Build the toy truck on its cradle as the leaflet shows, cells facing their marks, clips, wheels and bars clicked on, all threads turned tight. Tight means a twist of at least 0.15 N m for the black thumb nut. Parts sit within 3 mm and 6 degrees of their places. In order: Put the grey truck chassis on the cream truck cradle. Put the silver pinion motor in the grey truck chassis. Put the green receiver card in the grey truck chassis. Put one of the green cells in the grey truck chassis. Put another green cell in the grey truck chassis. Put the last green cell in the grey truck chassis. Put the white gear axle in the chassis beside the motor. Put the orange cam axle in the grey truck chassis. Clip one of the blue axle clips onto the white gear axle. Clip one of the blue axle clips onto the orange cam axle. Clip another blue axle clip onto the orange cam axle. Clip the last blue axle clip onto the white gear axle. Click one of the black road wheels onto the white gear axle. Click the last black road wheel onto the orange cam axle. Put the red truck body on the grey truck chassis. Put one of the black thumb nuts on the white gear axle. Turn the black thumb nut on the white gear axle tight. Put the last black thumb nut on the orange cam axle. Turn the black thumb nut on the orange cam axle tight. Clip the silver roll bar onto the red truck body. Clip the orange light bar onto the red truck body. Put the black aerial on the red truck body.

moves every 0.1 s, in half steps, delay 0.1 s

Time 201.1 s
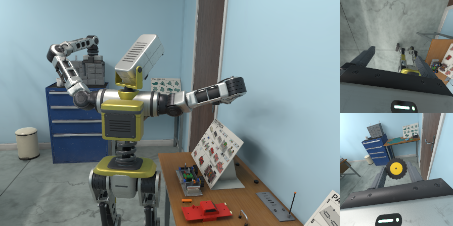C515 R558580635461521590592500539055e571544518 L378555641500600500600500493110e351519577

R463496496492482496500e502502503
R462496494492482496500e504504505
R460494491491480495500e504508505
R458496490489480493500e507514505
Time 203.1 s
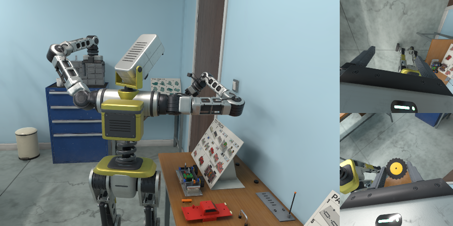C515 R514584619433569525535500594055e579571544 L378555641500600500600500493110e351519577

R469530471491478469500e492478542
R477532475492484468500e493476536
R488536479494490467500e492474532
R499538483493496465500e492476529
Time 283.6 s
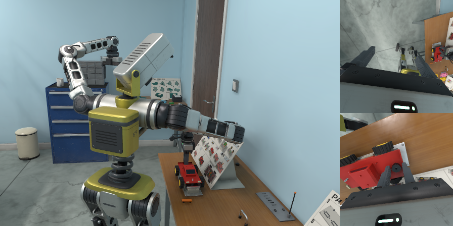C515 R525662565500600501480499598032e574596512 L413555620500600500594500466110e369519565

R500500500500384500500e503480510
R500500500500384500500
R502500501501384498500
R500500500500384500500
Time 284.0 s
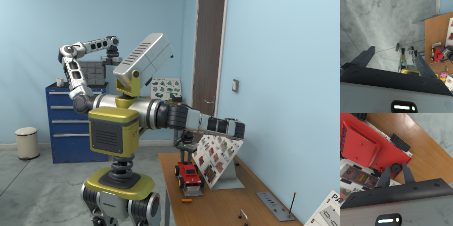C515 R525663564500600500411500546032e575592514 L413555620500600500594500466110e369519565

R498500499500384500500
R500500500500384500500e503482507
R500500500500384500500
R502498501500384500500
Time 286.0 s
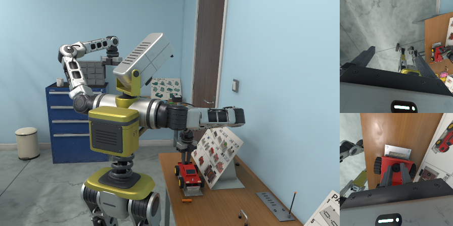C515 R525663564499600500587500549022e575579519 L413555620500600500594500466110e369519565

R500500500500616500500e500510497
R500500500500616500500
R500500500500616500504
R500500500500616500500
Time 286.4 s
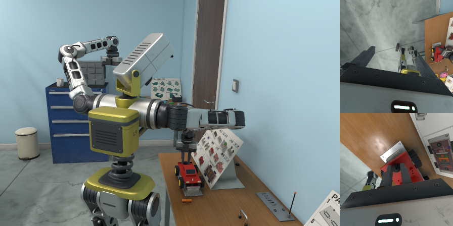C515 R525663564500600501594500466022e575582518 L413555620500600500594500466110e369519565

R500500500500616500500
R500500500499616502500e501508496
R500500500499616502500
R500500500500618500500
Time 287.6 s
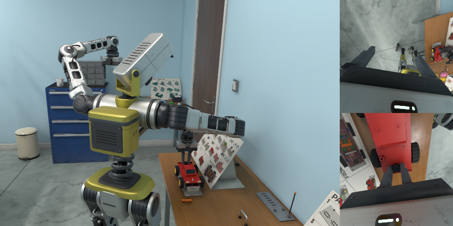C515 R525663564500600501401500488022e575591514 L413555620500600500594500466110e369519565

R500500500500616500500e498512496
R500500500500616500500
R500500500500616500500
R500500500500616500500e499510494
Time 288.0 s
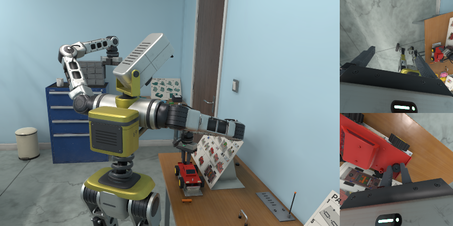C515 R525663564500600500421500561022e574594513 L413555620500600500594500466110e369519565

R500500500500616500500
R500500500500616500500
R500500500502608501500
R498500499502568501500
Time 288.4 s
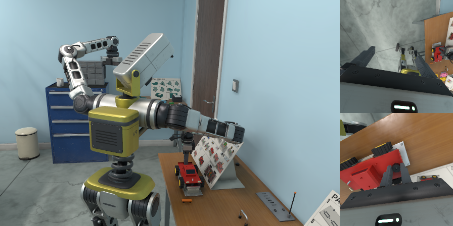C515 R525663564500600500509500600022e574597512 L413555620500600500594500466110e369519565

hold
hold
R500500500
R500500500500492500510
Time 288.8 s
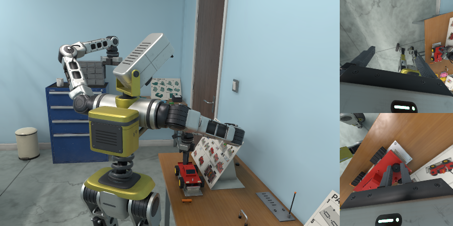C515 R525663564500600501538499592022e573599511 L413555620500600500594500466110e369519565

R500500500500450500500
R500500500500406500500e504482508
R500498500500388500500
R502498501500384500500
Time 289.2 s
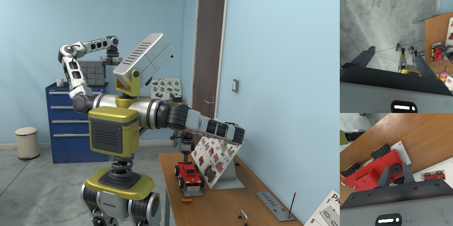C515 R525663564500600501502499600032e574597512 L413555620500600500594500466110e369519565

R500500500500384500500
R500500500501384498500
R500500500501384498500e501484508
R500500500500384500500
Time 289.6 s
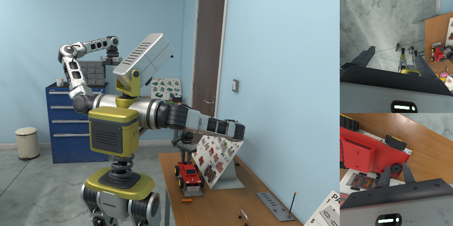C515 R525663564500600500431500573032e574594513 L413555620500600500594500466110e369519565

R500500500500384500500
R500500500500384500500
R500500500500384500500e501482508
R500500500500384500500
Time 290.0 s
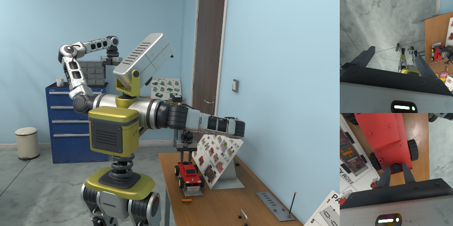C515 R525663564500600500402500481032e575591514 L413555620500600500594500466110e369519565

R500500500500384500500
R500500500500384500500
R500500500500384500500
R500500500500384500500e501480508
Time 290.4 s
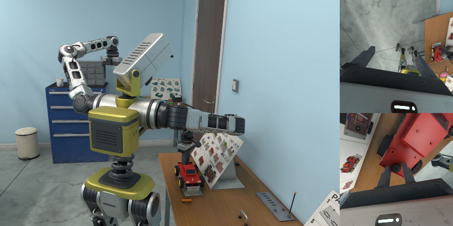C515 R525663564500600500444500417032e575588516 L413555620500600500594500466110e369519565

R499500502500384500500
R500498500500384500500
R500498500500384500500
R500500500500384500500
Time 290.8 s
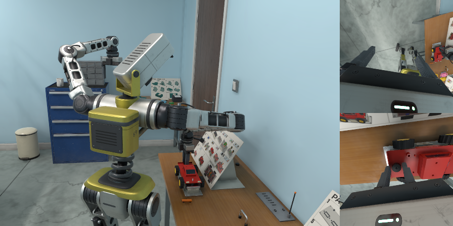C515 R525663564500600501539501408032e575584517 L413555620500600500594500466110e369519565

R500500500500384500500
R500500500500384500500
R500500500500384500500e497482510
R502500501501384498500
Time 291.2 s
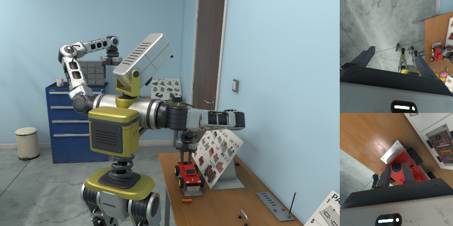C515 R525663564499600501596501473032e575582518 L413555620500600500594500466110e369519565

R502500501501384498500
R500500500498400499483
R500500500500482500500
R500500500500572500500
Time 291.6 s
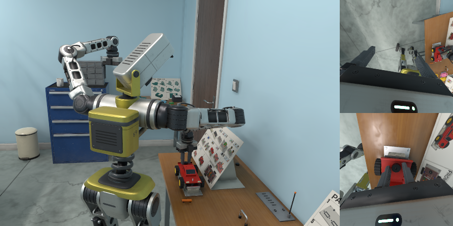C515 R525663564500600500584500554022e575579520 L413555620500600500594500466110e369519565

R498500499500610500500
R500500500500616500500e501510496
R500500500499616502500
R500500500500616500500
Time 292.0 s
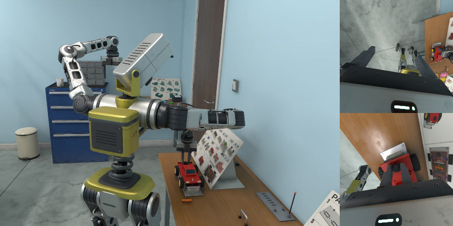C515 R525663564500600501600500499022e575582519 L413555620500600500594500466110e369519565

R500500500500616500500
R500500500502616501500e502506494
R500500500502616501500
R500500500500616500500
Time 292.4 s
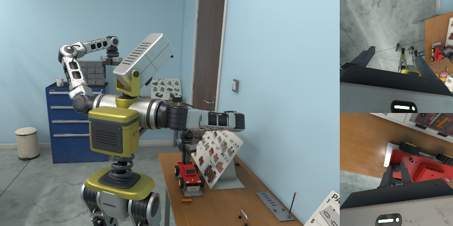C515 R525663564500600500553500415022e575584518 L413555620500600500594500466110e369519565

R500500500500616500500
R500500500500616500500
R500500500500618500500
R500500500502618501500e499510494
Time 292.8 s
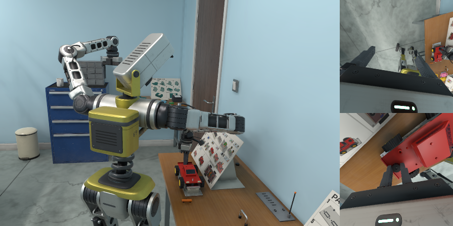C515 R525663564500600500467500406022e575587516 L413555620500600500594500466110e369519565

R500500500502616501500
R500500500500616500500
R500500500500616500500
R500500500500616500500
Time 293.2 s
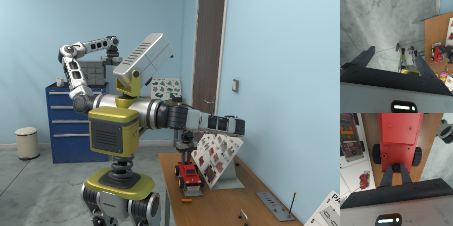C515 R525663564500600501406500467022e575590515 L413555620500600500594500466110e369519565

R498500499500616500500e498510496
R498500499500616500500
R500500500500616500500
R500500500500616500500
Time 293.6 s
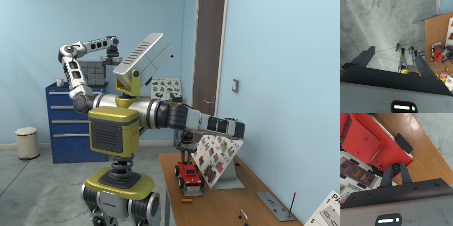C515 R525663564500600500415500552022e574593513 L413555620500600500594500466110e369519565

R500500500500616500500e498512496
R500500500500616500500
R500500500502616501500
R500500500502608501500
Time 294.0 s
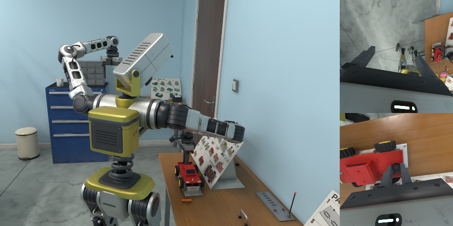C515 R525663564500600500487500599022e574596512 L413555620500600500594500466110e369519565

R500500500500566500500
R500500500500522500500
R500500500500504500500
hold
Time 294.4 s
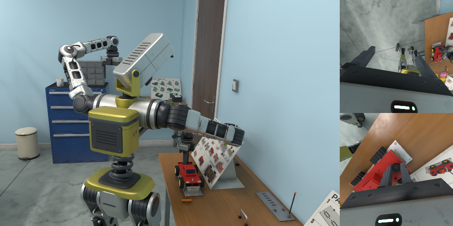C515 R525663564500600501538499593022e573599511 L413555620500600500594500466110e369519565

R498500499500492500510e502492504
R498500499500450500500
R500500500500406500500
R500500500500388500500
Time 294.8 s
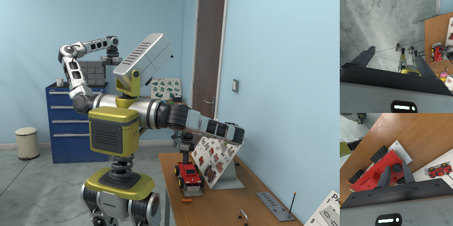C515 R525663564500600501523499597032e574598512 L413555620500600500594500466110e369519565

R502500501500384500500
R500500500500384500500e504480508
R500500500500384500500
R500500500500384500500
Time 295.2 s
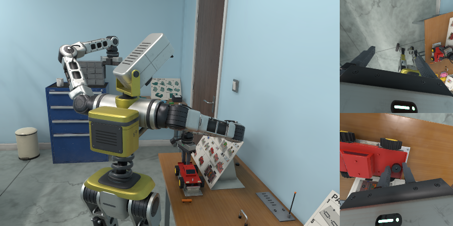C515 R525663564500600500449500586032e574594513 L413555620500600500594500466110e369519565

R500500500500384500500
R500498500500384500500
R500500500500384500500
R500500500500384500500e503482507
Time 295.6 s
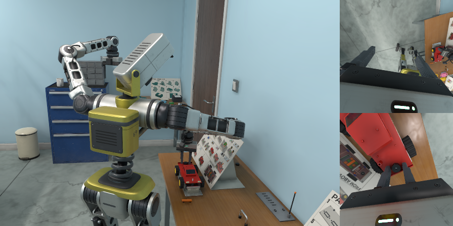C515 R525663564500600500400500503032e575592514 L413555620500600500594500466110e369519565

R500500500500384500500
R499500502500384500500
R500500500500384500500
R500500500500384500500e503480507
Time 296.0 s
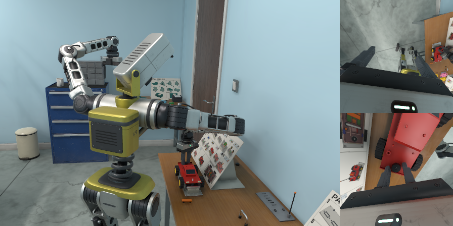C515 R525663564500600500435500424032e575589516 L413555620500600500594500466110e369519565

R500500500500384500500
R500500500500384500500
R500500500500384500500
R500498500500384500500
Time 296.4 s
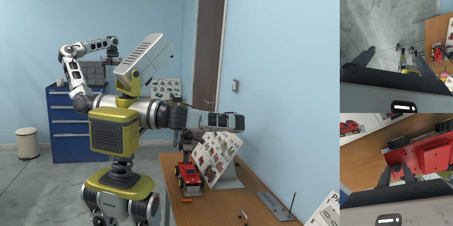C515 R525663564500600500518500402032e575585517 L413555620500600500594500466110e369519565

R500500500500384500500
R500500500500384500500
R502500501500384500500e499482509
R500500500500384500500
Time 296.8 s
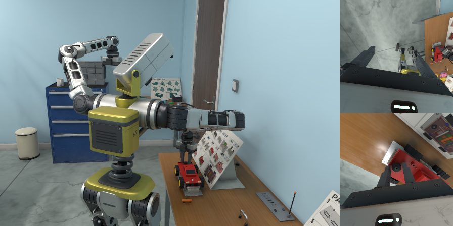C515 R525663564500600501582501443032e575583518 L413555620500600500594500466110e369519565

R500500500500384500500
R500500500498384499500
R500500500501400498483
R500500500500482500500
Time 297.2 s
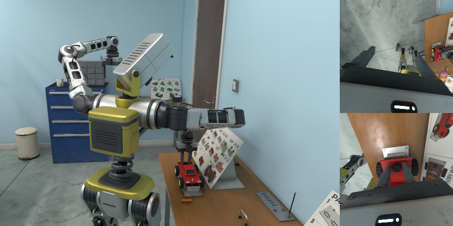C515 R525663564500600500592500538032e575580520 L413555620500600500594500466110e369519565

R500500500500570500500e499500502
R500500500500610500500
R500500500500616500500
R500500500500616500500
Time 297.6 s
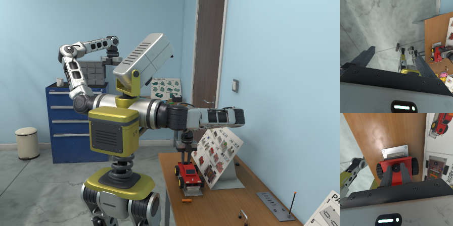C515 R525663565500600501599500510022e575580520 L413555620500600500594500466110e369519565

R500500500500616500500
R500500500499618502500
R500500500499618502500
R500500500500616500500e501508496
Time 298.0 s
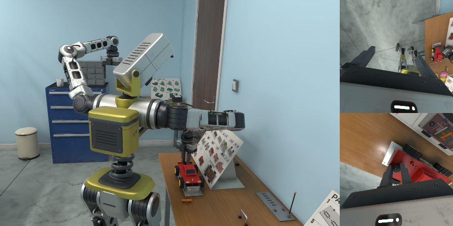C515 R525663564500600500570500429022e575584518 L413555620500600500594500466110e369519565

R500500500500616500500
R500500500500616500500
R500500500500616500500
R500500500500616500500
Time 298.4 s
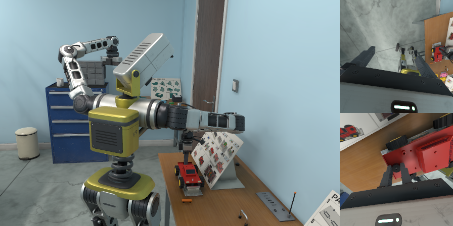C515 R525663564500600500488500401022e575586516 L413555620500600500594500466110e369519565

R500500500500616500500e498512496
R500500500500616500500
R500500500500616500500
R500500500500616500500e498512496
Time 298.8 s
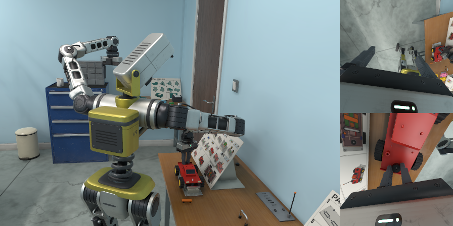C515 R525663564500600500415500447022e575590515 L413555620500600500594500466110e369519565

R500500500500616500500
R500500500500616500500
R500500500500616500500
R500500500500616500500e498510496
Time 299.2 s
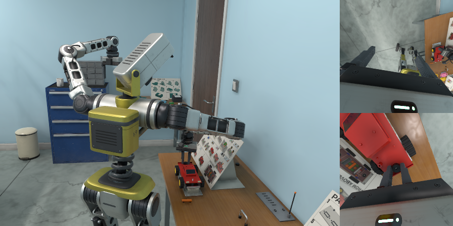C515 R525663564500600501405500532022e574593514 L413555620500600500594500466110e369519565

R500500500500616500500
R500500500500616500500
R498500499500616500500
R498500499500616500500e498512496
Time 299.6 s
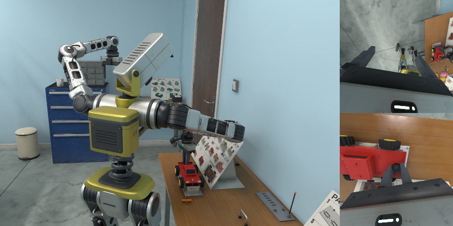C515 R525663564500600500465500594022e574596512 L413555620500600500594500466110e369519565

R500500500500608500500
R500500500500568500500
hold
hold
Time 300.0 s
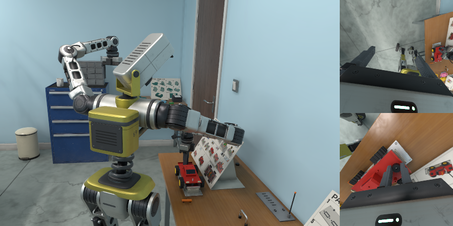C515 R525663564500600500537500593022e573598511 L413555620500600500594500466110e369519565

hold
R500500500500450500510
R500500500500402500500
R500500500500386500500
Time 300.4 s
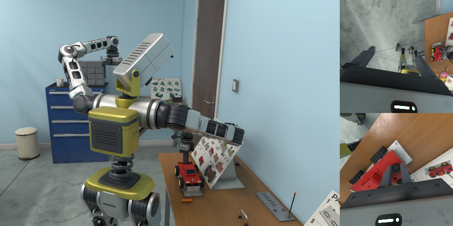C515 R525663564500600500524500597022e573598512 L413555620500600500594500466110e369519565

R500500500500384500500e505480506
R500500500500384500500
R500500500500384500500
R500500500500384500500
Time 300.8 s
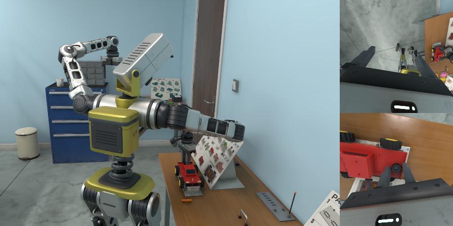C515 R525663564500600501440500580032e574594513 L413555620500600500594500466110e369519565

R500498500500384500500
R500500500500384500500e503482507
R500500500500384500500
R500500500500384500500
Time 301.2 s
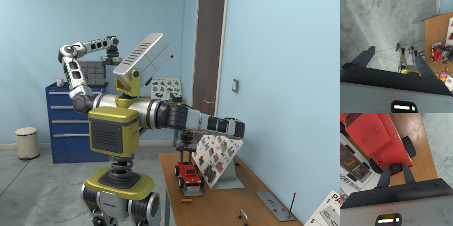C515 R525663564500600500400500504032e575591514 L413555620500600500594500466110e369519565

R500500500500384500500
R500500500500384500500e501482508
R500500500500384500500
R500500500500384500500
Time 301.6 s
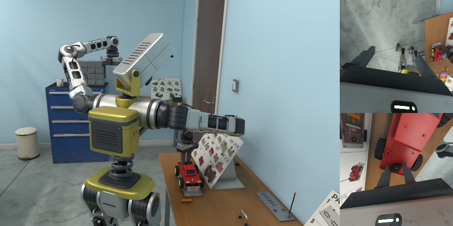C515 R525663564500600500434500424032e575588516 L413555620500600500594500466110e369519565

R499500502500384500500
R500500500500384500500
R500498500500384500500
R500500500500384500500e499484509
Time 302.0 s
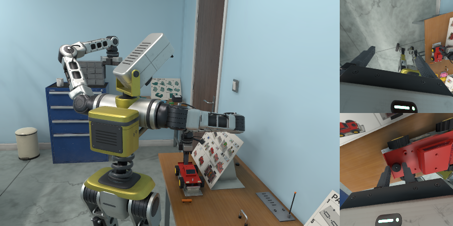C515 R525663564500600501518501402032e575586517 L413555620500600500594500466110e369519565

R500500500500384500500
R502500501500384500500
R500500500500400500468
R500500500500482500500
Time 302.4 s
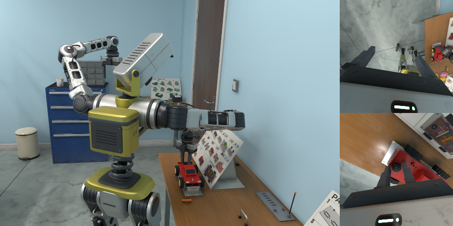C515 R525663564500600501588501452032e575583518 L413555620500600500594500466110e369519565

R500500500500570500500e499500502
R500500500500610500500
R500500500500616500500
R500500500500616500500
